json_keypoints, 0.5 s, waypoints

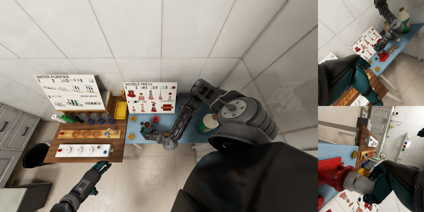R 369 -195 168, 67 -61 -42, 65 76 -7, 43, tips 15 13 124, 24 72 125, 7 71 126, -10 43 56. L 385 146 312, 1 0 -100, -24 97 0, 96, tips 15 12 123, 21 -106 124, 4 -106 125, -13 -107 122. Base. Head -60 63. Camera 191 -55 917, 23 -39 -89, -87 -50 0
{"right": {"points": [287.9, -121.9, 218.3, 348.4, -219.0, 170.2, 389.2, -170.9, 166.0], "thumb": [15.1, 13.1, 124.4], "index": [23.8, 71.7, 125.4], "middle": [6.7, 70.7, 125.6], "ring": [-10.0, 43.0, 56.1]}, "left": {"points": [384.8, 146.0, 431.9, 371.6, 202.8, 312.1, 399.3, 90.1, 311.8], "thumb": [15.0, 12.0, 123.1], "index": [21.1, -105.7, 124.2], "middle": [4.0, -106.2, 125.3], "ring": [-12.6, -106.9, 121.5]}, "base": [0.0, 0.0, 0.000], "head": [-1.047, 1.101]}

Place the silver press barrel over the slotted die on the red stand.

{"right": {"points": [323.5, -95.4, 217.5, 350.5, -204.4, 168.8, 392.9, -181.6, 165.4], "thumb": [18.5, 44.1, 117.4], "index": [21.7, 56.7, 122.1], "middle": [6.1, 56.9, 121.0], "ring": [-10.0, 42.6, 56.3]}, "left": {"points": [384.6, 146.2, 431.8, 371.4, 203.0, 312.0, 399.1, 90.3, 311.7]}, "base": [-0.1, 0.1, 0.000], "head": [-1.045, 1.101]}
